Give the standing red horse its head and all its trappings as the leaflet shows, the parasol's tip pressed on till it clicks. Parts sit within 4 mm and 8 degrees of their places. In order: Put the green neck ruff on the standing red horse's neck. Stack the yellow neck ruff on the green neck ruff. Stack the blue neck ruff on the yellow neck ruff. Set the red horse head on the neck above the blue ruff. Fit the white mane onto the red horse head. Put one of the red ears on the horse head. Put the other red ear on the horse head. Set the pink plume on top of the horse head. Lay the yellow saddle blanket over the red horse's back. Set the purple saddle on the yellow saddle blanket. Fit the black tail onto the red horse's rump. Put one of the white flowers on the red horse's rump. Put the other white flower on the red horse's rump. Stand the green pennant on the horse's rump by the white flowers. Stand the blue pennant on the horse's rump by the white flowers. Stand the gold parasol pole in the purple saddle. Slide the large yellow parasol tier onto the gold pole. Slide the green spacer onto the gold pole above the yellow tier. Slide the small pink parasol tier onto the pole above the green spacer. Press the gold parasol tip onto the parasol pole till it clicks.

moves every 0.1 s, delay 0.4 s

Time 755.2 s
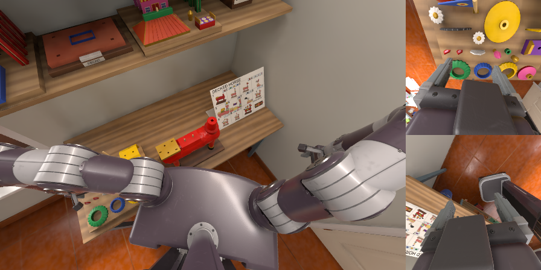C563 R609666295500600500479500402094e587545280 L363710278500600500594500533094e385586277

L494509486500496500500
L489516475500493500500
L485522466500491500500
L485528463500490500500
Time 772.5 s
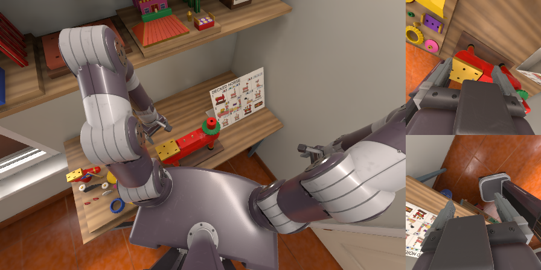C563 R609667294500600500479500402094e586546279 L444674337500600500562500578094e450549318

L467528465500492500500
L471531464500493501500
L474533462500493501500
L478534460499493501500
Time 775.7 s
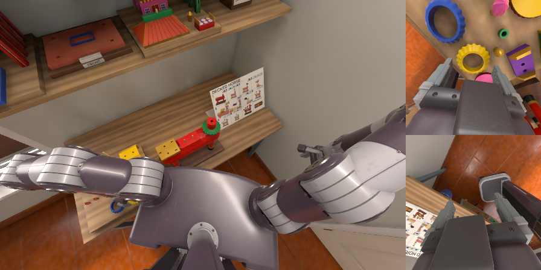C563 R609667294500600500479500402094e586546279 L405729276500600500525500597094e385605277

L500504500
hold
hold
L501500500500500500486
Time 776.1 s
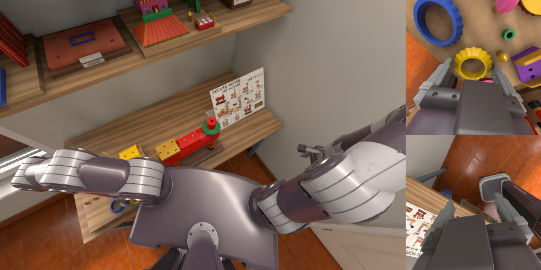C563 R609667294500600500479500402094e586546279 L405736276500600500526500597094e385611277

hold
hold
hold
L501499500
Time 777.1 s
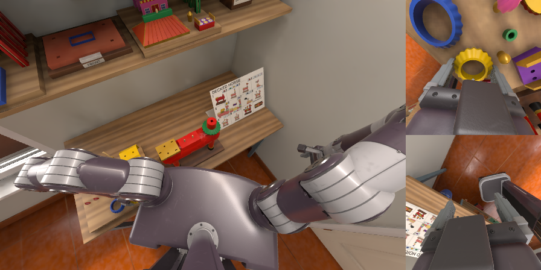C563 R609667294500600500479500402094e586546279 L405737276500600500526500597084e385612277

hold
hold
L501492500
L501482500
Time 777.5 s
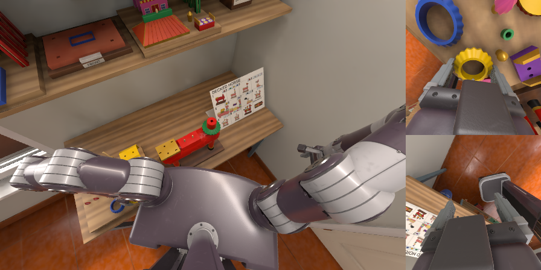C563 R609667294500600500479500402094e586546279 L405734276500600500526500597084e385610277

L501469503
L503458508
L506456519
L509458529
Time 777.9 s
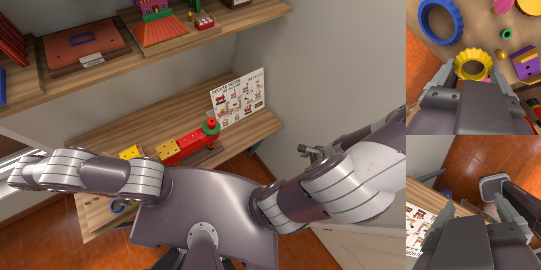C563 R609667294500600500479500402094e586546279 L405732276500600500526500597084e385609277

L511460536
L512462538
L514463538
L516463537
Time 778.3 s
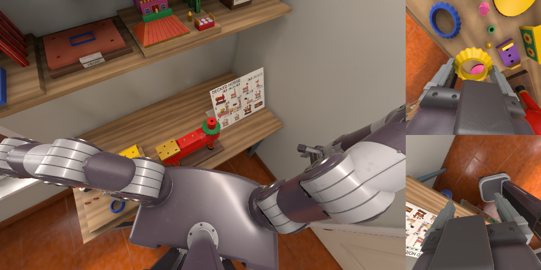C563 R609667295500600500479500402094e586546279 L406715282500600500526500597084e388593283

L518462536
L520463534
L522463534501500499500
L524465534
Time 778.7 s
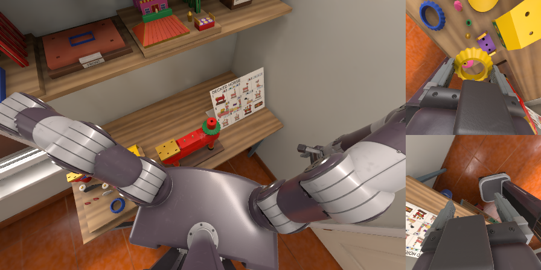C563 R609667294500600500479500402094e586546279 L411699297499600499526501597084e399575301

L529469534
L534474534e547478502
Re501499501 L538480534e547485498
L540484533500501500500
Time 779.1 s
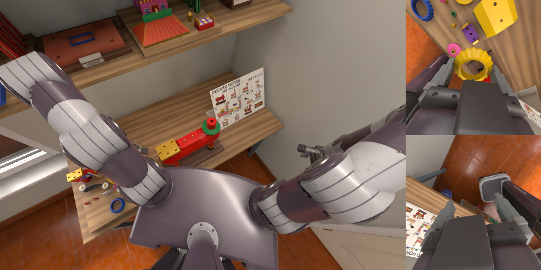C563 R609667294500600500479500402094e586546279 L420683311499600499525501597084e418558311

L547488530
L548490528
L549490525501500498500
L550490522
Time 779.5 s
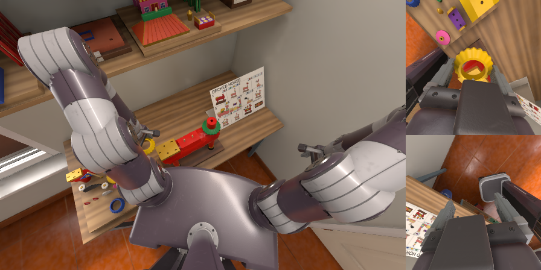C563 R609666294501600500479500402094e586545279 L434672325499600499525501597084e439547312

L550490520
L550490520
L551490520
L551490519
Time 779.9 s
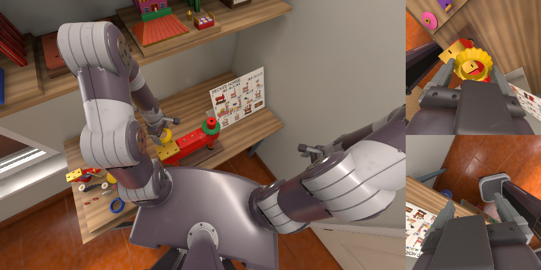C563 R609667294500600500479500402094e586545279 L451669335499600500526501597084e454545314

L552491518
L553492517
L552493516
L551494516500500498500
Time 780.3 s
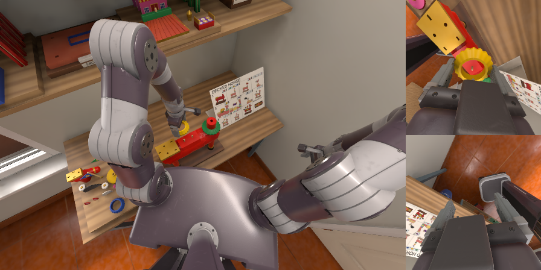C563 R609667294500600500479500402094e586545279 L475664345499600500526500597084e467545314

L545499514
L537505512
L524510508
L511513503
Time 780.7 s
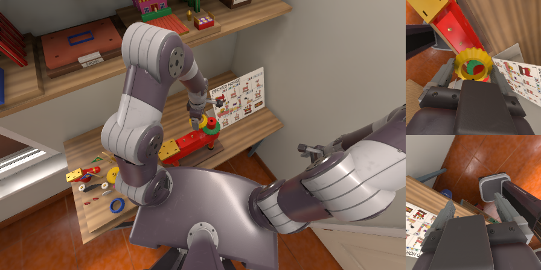C563 R609667294500600500479500402094e586545279 L497661352499600500526500597084e478547315

L503509500
L499503500
hold
hold
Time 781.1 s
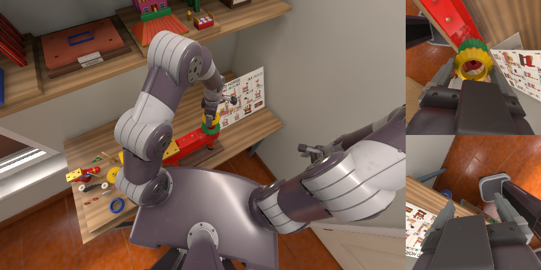C563 R609667294500600500479500402094e585545279 L510664357500600500526500597084e486553318

hold
hold
hold
L498499498
hold
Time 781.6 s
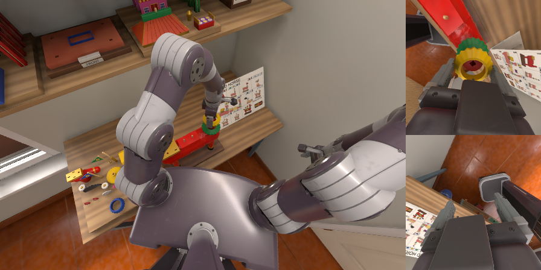C563 R609667294500600500479500402094e586545279 L510666357500600500526500597084e487554320

hold
hold
hold
hold
hold
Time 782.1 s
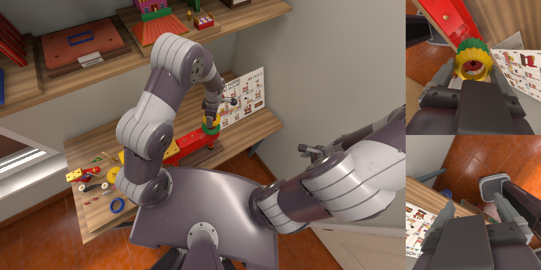C563 R609667294500600500479500402094e586545279 L510666357500600500526500597084e487554319

L499500499
L499502499
L499504499
L499504500500500501500
L499504500
L499505499500500500500
L498505499
L498505499
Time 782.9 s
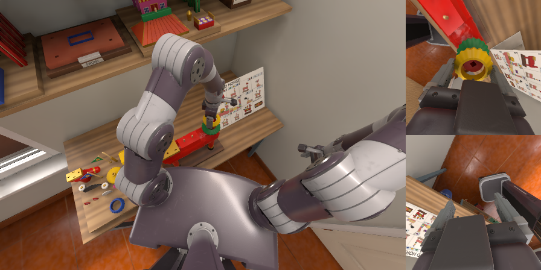C563 R609667294500600500479500402094e586545279 L510667357500600500526500597084e488555320

L498505499
L499505499
L499505499
L499504499
